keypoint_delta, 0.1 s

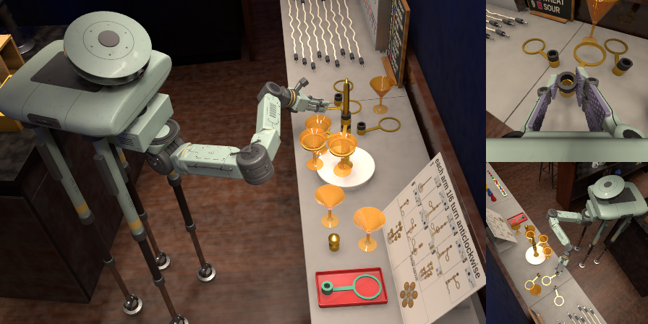R 133 1271 1555, 74 56 38, 46 0 -89, 29. Base. Camera 2209, -9 70 71, 99 12 0

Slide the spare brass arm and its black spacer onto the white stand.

R477480500513500474486500526 B500500500
